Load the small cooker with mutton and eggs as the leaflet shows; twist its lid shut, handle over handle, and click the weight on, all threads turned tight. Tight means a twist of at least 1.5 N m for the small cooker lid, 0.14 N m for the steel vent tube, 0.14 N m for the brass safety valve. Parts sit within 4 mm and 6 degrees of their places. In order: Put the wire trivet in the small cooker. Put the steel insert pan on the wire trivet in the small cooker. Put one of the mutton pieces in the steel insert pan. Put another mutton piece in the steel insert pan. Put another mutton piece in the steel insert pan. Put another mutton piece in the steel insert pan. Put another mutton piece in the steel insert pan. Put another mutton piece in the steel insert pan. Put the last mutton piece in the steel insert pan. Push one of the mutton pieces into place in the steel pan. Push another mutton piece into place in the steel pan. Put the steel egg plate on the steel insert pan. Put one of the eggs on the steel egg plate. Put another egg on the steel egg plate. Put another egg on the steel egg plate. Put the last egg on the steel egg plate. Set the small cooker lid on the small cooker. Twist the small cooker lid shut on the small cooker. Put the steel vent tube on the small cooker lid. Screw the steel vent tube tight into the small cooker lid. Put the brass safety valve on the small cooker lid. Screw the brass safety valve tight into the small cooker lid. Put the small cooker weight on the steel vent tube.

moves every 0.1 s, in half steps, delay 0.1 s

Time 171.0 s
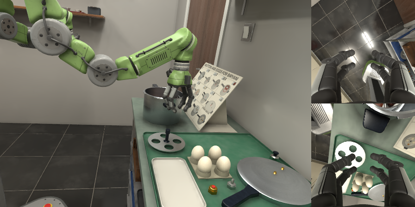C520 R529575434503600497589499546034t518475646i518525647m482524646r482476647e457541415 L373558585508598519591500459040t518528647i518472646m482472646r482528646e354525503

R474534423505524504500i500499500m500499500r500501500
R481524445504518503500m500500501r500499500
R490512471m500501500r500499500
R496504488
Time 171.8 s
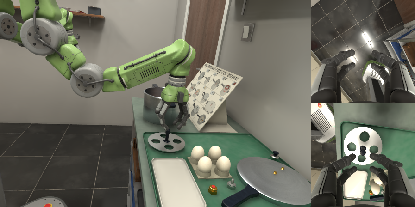C520 R525581419500600500595500531032t518476646i518524646m482524646r482476647e453545410 L373558586508598519591500459040t518528647i518472646m482472646r482528646e354525503

R497532499
R500540500
R500540500
R500530500
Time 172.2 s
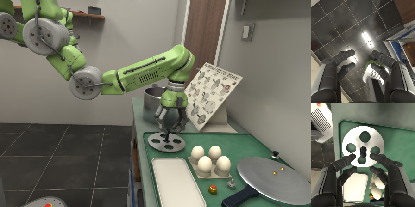C520 R525588419500600500595500531032t518476646i518524646m482524646r482476647e451549410 L373558585508598519591500459040t518528647i518472646m482472646r482528646e354525503

R497520499
R497508499
hold
R497500499
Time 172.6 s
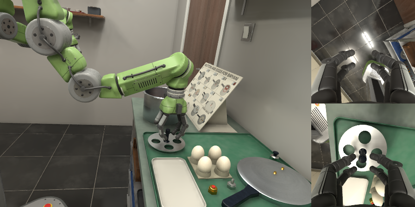C520 R525592419500600500595500531032t518476646i518524646m482524646r482476647e451549410 L373558585508598519591500459040t518528647i518472646m482472646r482528646e354525503

Rt500502500i500498500m500498500r500503500
Rt500508500i500492500m500492500r500508500
Rt500511500i500489500m500488500r500512500
Rt500502499i500497499m500497499r500503499
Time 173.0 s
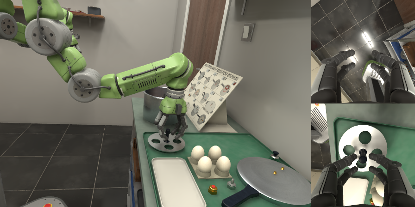C520 R524592419500600500595500531019t518483646i518518647m482518647r482482647e451550410 L373558585508598519591500459040t518528647i518472646m482472646r482528646e354525503

Rt500506498i500490497m500490497r500510497
Rt500510496i500484494m500485494r500515494
Rt500514495i500480492m500481492r500519492
Rm500487494r500513494
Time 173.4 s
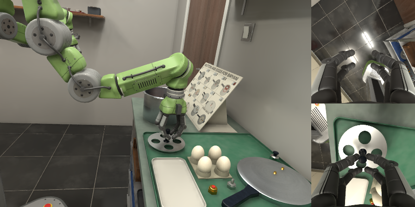C520 R524592419500600500595500531013t518485646i518514646m482506643r482494643e451550410 L373558585508598519591500459040t518528647i518472646m482472646r482528646e354525503

Rt500513495r500510496
Ri500482492m500491496
hold
Ri500481492
hold
hold
R498496501
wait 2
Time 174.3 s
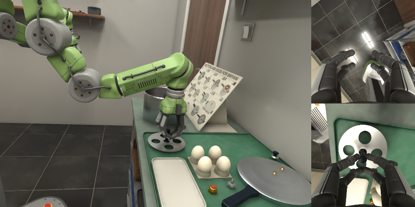C520 R525592419500600500595500531012t518486646i518514646m482506643r482495643e451550410 L373558585508598519591500459040t518528647i518472646m482472646r482528646e354525503

hold
R497474499
R499448498
R499424498
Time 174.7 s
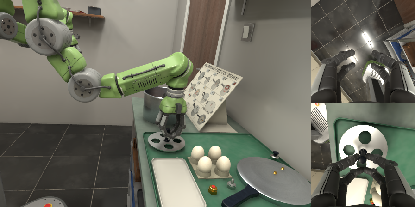C520 R524589420500600500595500531012t518486646i518513646m482506643r482495643e451548410 L373558585508598519591500459040t518528647i518472646m482472646r482528646e354525503

R499414503
R500406518
R498406535
R500410561500498500500
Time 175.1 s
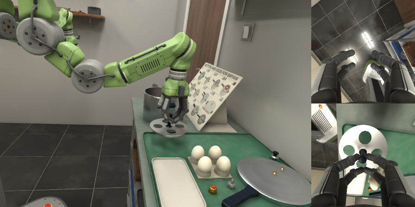C520 R525572422500600500595500531012t518486646i518513646m482506643r482495643e453535412 L373558585508598519591500459040t518528647i518472646m482472646r482528646e354525503

R503416584
R504432604500496500500
R502450614
R503470620502496499500
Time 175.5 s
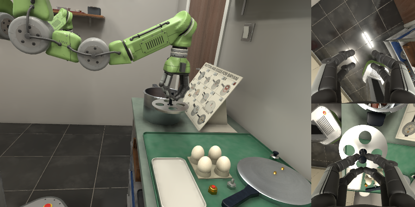C520 R525557440500600499594501533012t518486646i518513646m482506643r482495643e457521419 L372558585508598519591500459040t518528647i518472646m482472646r482528646e354525503

R503484620502496499500
R501494612
R501498598502498499500
R501506572
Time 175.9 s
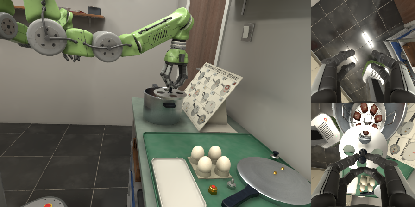C520 R526555463500600499594501535012t518486646i518513646m482506643r482495643e463519431 L373558586508598519591500459040t518528647i518472646m482472646r482528646e354525503

R500510547504498498500
R499510521
Re493464499
R499498498
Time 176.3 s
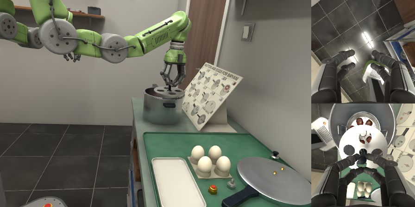C520 R526556473500600500593500536012t518486646i518513646m482506643r482495643e465521434 L373558586508598519591500459040t518528647i518472646m482472646r482528646e354525503

Re493456495
R499498498
hold
R498498501
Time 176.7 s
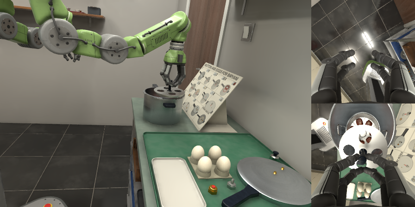C520 R526556473500600500593500536012t518486646i518513646m482506643r482495643e465521434 L372558585508598519591500459040t518528647i518472646m482472646r482528646e354525503

R491498518
R483502538e499496521
R476510555e497496529
R475524560e492500529
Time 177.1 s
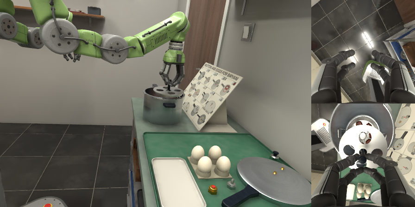C520 R525557478500600500593500536012t518486646i518513646m482506643r482495643e464521437 L373558585508598519591500459040t518528647i518472646m482472646r482528646e354525503

R482546543e490512516
R491566518
R497568499
R499554494
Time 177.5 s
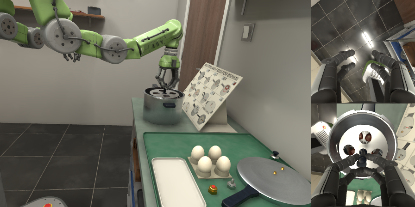C520 R522568486500600499593500536012t518486646i518513646m482506643r482495643e463525439 L372558586508598519591500459040t518528647i518472646m482472646r482528646e354525503

R500538496
R498526496
R499518498
R497516499
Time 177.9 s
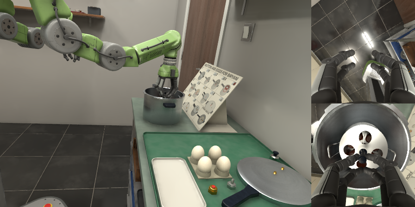C520 R522575485500600500593500536012t518486646i518513646m482506643r482495643e462529439 L373558585508598519591500459040t518528647i518472646m482472646r482528646e354525503

R497510499
R496502500
R497500499
hold
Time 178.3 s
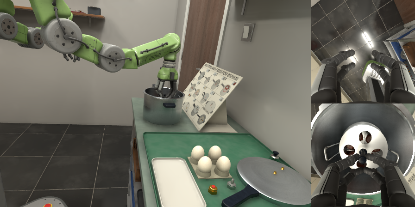C520 R521577486500600500593500536012t518486646i518513646m482506643r482495643e461530439 L373558586508598519591500459040t518528647i518472646m482472646r482528646e354525503

R498500496
R498502496t500510496i500486495m500493497r500507497
Rt500503499i500495499m500497499r500502499
Rt500499500i500501500m500501500r500499500
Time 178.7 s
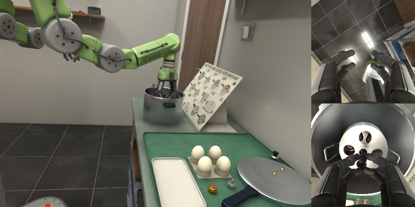C520 R521578485500600500593500536013t518486646i518514646m482506643r482495643e461530438 L372558586508598519591500459040t518528647i518472646m482472646r482528646e354525503

Rt500498500m500501500r500499500
Rt500498500i500501499m500502500r500498500
Rt500498500i500501500m500502500r500498500
Rt500496500i500503500m500504500r500496500
Rt500498500i500503500
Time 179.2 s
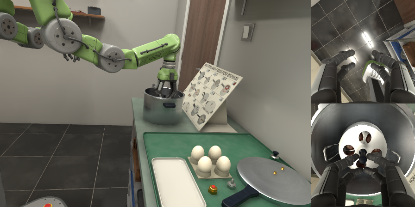C520 R521578485500600500593500536018t518482646i518517646m482509643r482492643e461530438 L372558586508598519591500459040t518528647i518472646m482472646r482528646e354525503

Rm500503500r500497500
Ri500502500m500506502r500493502
Rt500499500m500507502r500492502
Ri500502500m500507502r500492502
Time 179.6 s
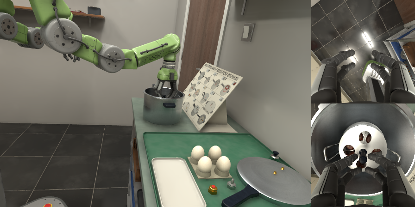C520 R521578485500600500593500536023t518481646i518519646m482514644r482486644e461530438 L372558586508598519591500459040t518528647i518472646m482472646r482528646e354525503

Rm500505502r500495502
Rr500497501
Rm500502501
R499494498r500499500
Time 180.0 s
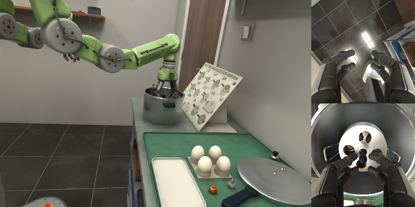C520 R521578485500600500593500536026t518480646i518521646m482520646r482480646e461530438 L372558586508598519591500459040t518528647i518472646m482472646r482528646e354525503

R499472498
R501448493t500496500i500503500m500504500r500496500
R507434470500502500500t500494500i500505500m500506500r500494500
R516436440501506502500
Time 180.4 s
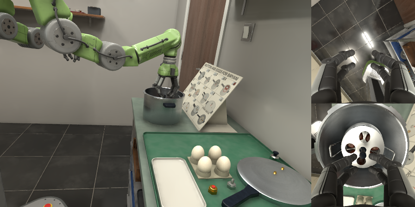C520 R522570483501600500593499536031t518476646i518523646m482523646r482477646e462527438 L372558586508598519591500459040t518528647i518472646m482472646r482528646e354525503

R528458407501508502500
R535484381501508502500
R540506367501508502500i500501500
R541512366503508501500
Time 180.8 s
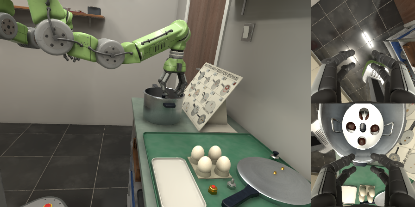C520 R529565462500600502595500531037t518474646i518526646m482526646r482474646e463526428 L372558585508598519591500459040t518528647i518472646m482472646r482528646e354525503

R541520369501510502500
R539526370500510500500
R538534373500510500500e512510449
R536536373503508501500e513506451
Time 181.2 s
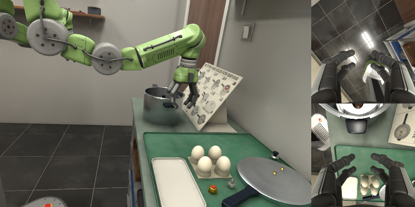C520 R537570435499600504597500524037t518474646i518526646m482526646r482474646e465529417 L373558585508598519591500459040t518528647i518472646m482472646r482528646e354525503

R537536375503508501500
R537536375502508499500
R534536383500508500500
R529532395500508500500
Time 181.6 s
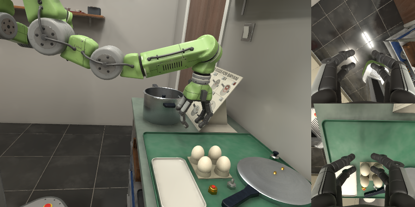C520 R544578410498600506598501519037t518474646i518526646m482526646r482474646e469529407 L373558585508598519591500459040t518528647i518472646m482472646r482528646e354525503

R522528421499506498500
R514526448501504497500
R505516475
R500504491499502498500
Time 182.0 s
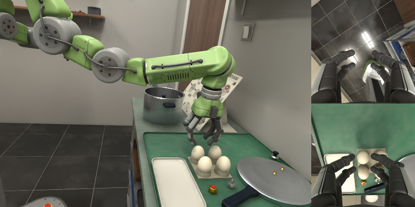C520 R548584398499600507599500516037t518474646i518526646m482526646r482474646e472530401 L373558585508598519591500459040t518528647i518472646m482472646r482528646e354525503

hold
hold
hold
hold
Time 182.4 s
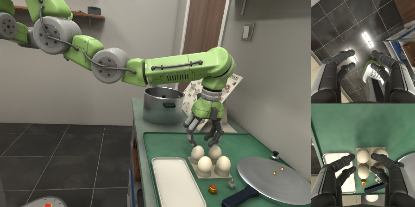C520 R548584398499600506599500515037t518474646i518526646m482526646r482474646e472530402 L373558585508598519591500459040t518528647i518472646m482472646r482528646e354525503

R497516499
R497532499
R497538499
R499530498
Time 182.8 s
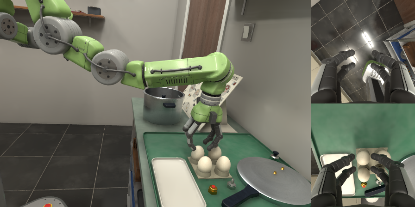C520 R548589398499600506599500515037t518474646i518526646m482526646r482474646e472532402 L373558585508598519591500459040t518528647i518472646m482472646r482528646e354525503

R497522499
R497512499
R497508499
R497506499
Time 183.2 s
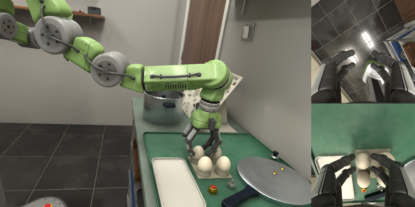C520 R548592398499600506599500515037t518474646i518526646m482526646r482474646e472533402 L373558585508598519591500459040t518528647i518472646m482472646r482528646e354525503

hold
hold
Rt500502500i500498500m500497500r500502500
Rt500507500i500492500m500492500r500508500
Rt500511500i500489500m500489500r500511500
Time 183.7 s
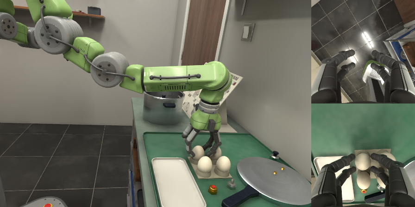C520 R548593398499600506599500515032t518476646i518524646m482524646r482476646e472533402 L373558585508598519591500459040t518528647i518472646m482472646r482528646e354525503

Rt500502500i500496499m500496499r500504499
Rt500505499i500492498m500492498r500508498
Rt500502498i500495498m500496498r500504498
Rt500504499m500495499r500505499
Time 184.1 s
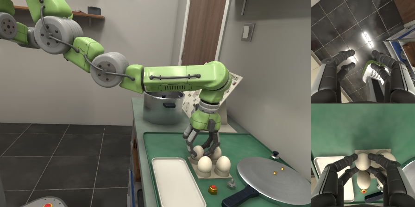C520 R548593398499600506599500515022t518481646i518518646m482518646r482482646e472533402 L373558585508598519591500459040t518528647i518472646m482472646r482528646e354525503

Rm500496499r500504499
hold
hold
R498474501
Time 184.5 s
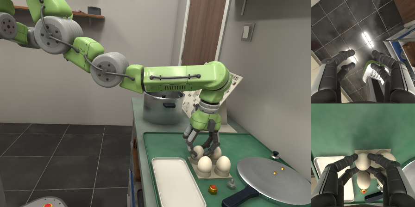C520 R548593398499600506599500515021t518481646i518518646m482518646r482482646e472533402 L373558585508598519591500459040t518528647i518472646m482472646r482528646e354525503

R497450504
R492428520500498500500
R484424540t500504499i500495499m500495499r500505499
R475432569t500505498i500494498m500494498r500506498
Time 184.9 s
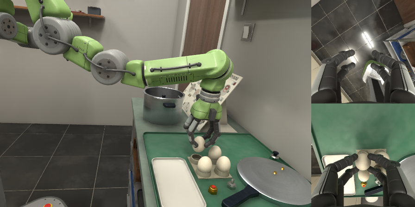C520 R547581402499600506599500516021t518481646i518518646m482518646r482482646e471530403 L373558585508598519591500459040t518528647i518472646m482472646r482528646e354525503

R466444596498498501500i500493498
R461452612r500506498
R462454614500498500500e480484544 Le501502502
R461456612500498500500m500494498
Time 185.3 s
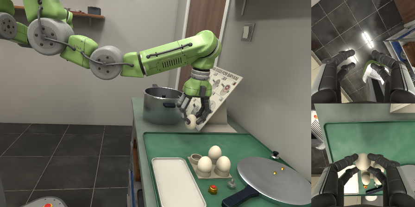C520 R540571423500600505599500517021t519482646i518518646m482517646r482482646e466529412 L373558585508598519591500459040t518528647i518472646m482472646r482528646e354525503

R461456612
R461456612500498500500
R461456612501496502500
R461462612501496502500
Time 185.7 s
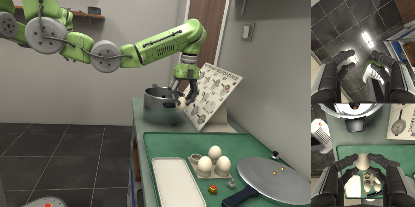C520 R533562446500600504598500518021t519482646i518518646m482517646r482482646e464525420 L373558585508598519591500459040t518528647i518472646m482472646r482528646e354525503

R462470614
R460480615500498500500
R461490612500498500500
R467514593500498500500
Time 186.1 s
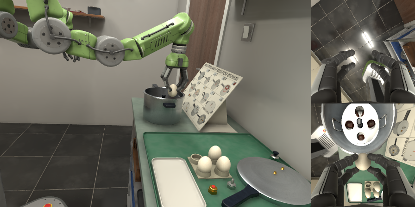C520 R525558470499600503598500520021t519482646i518518646m482517646r482482646e463523431 L373558585508598519591500459040t518528647i518472646m482472646r482528646e354525503

R475538569t500504499r500505499
R485550537r500506498
R495544512t500505499
R498526496
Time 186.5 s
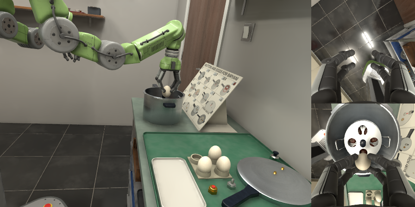C520 R522567480499600503598500520021t519482646i518518646m482517646r482482646e462528435 L373558586508598519591500459040t518528647i518472646m482472646r482528646e354525503

R499510494t500503499i500496499m500497499r500503499
hold
R499498498
R499500498
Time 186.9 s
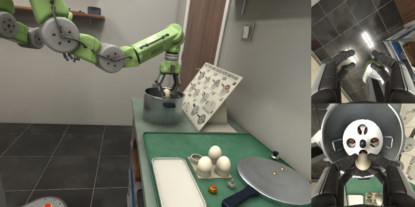C520 R522568479499600504598500520021t519481646i518518646m482518646r482482646e462529435 L372558585508598519591500459040t518528647i518472646m482472646r482528646e354525503

R499516498500498500500
R499532498
R498540496
R499536498
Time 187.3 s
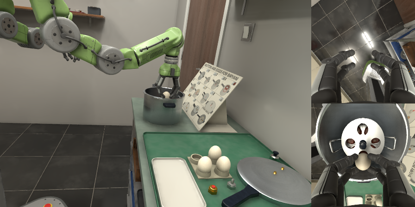C520 R522574479499600503598500521021t519481646i518518646m482518646r482482646e461532435 L373558586508598519591500459040t518528647i518472646m482472646r482528646e354525503

R499528498
R499518498
R498512496
R498508496
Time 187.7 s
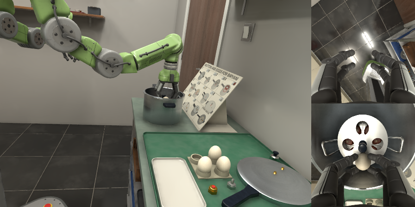C520 R522579479499600504598500521021t519481646i518518646m482518646r482482646e461534434 L373558586508598519591500459040t518528647i518472646m482472646r482528646e354525503

R499506498
R499506498i500497499m500497499r500503499
Rt500501500i500499500m500499500r500501500
Rt500499500i500501500m500501500r500499500
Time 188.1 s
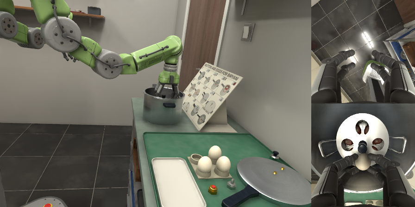C520 R522580479499600504598500521022t519481646i518519646m482518646r482482646e461535434 L373558585508598519591500459040t518528647i518472646m482472646r482528646e354525503

Rt500498500i500501500m500501500
Rt500498500i500502500m500502500r500498500
Rt500497500i500503500m500503500r500497500
Ri500503500m500503500r500496500
Rt500498500i500503500m500503500
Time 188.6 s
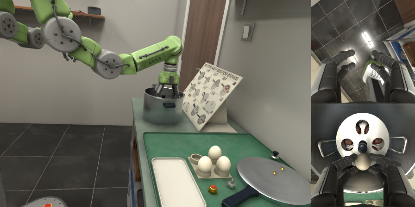C520 R522580479499600504598500521027t519478646i518521646m482520646r482479646e461535434 L372558585508598519591500459040t518528647i518472646m482472646r482528646e354525503

Rm500503500
Rt500499500r500499500
Rt500499500i500501500r500499500
hold
Rm500501500
Rr500499500
hold
R499496498
R499488498
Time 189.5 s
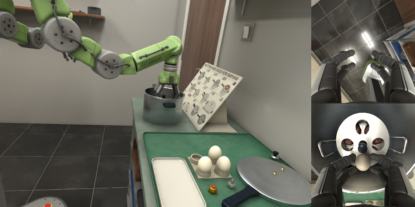C520 R522580479499600504598500521032t519476646i518524647m482524646r482476646e461535434 L372558586508598519591500459040t518528647i518472646m482472646r482528646e354525503

R499478498
R499460498
R501444493t500497500i500502500m500502500r500498500
R513434473
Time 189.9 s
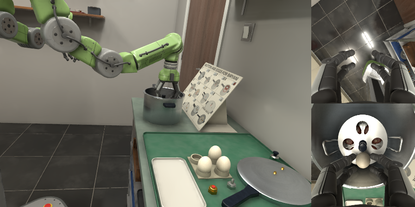C520 R522574479499600504598500521032t519476646i518524647m482525646r482476646e461532434 L373558586508598519591500459040t518528647i518472646m482472646r482528646e354525503

R528438445497502499500t500498500i500502500
R544464415
R555490393496502500500
R561510383496502500500
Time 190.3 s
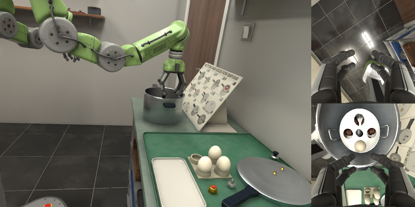C520 R529565467500600503598499520037t519473646i518526647m482526646r482474646e465528429 L372558586508598519591500459040t518528647i518472646m482472646r482528646e354525503

R561516383495502498500
R559524384495504498500
R559528384495504498500
R559532387495502498500
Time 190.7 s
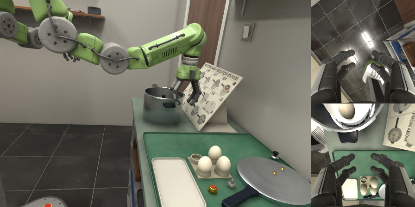C520 R541569443500600500598500518037t519473646i518526647m482526646r482474646e471528420 L373558585508598519591500459040t518528647i518472646m482472646r482528646e354525503

R557532388495502498500
R557534388495502498500
R558532389496504497500
R555532397496502497500e539472462 Le501502502
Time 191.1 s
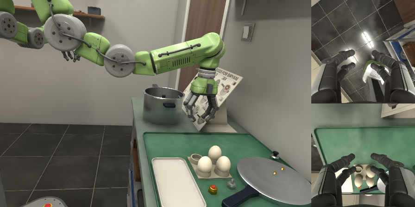C520 R553576420500600496599501517037t519473646i518526647m482526646r482474646e479527412 L373558585508598519591500459040t518528647i518472646m482472646r482528646e354525503

R547528408496502497500
R534526431496502497500
R522524455
R510514479
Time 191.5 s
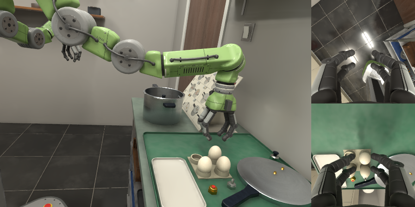C520 R562582403500600495599501515037t519473646i518526647m482526646r482474646e485522406 L373558585508598519591500459040t518528647i518472646m482472646r482528646e354525503

hold
hold
hold
hold
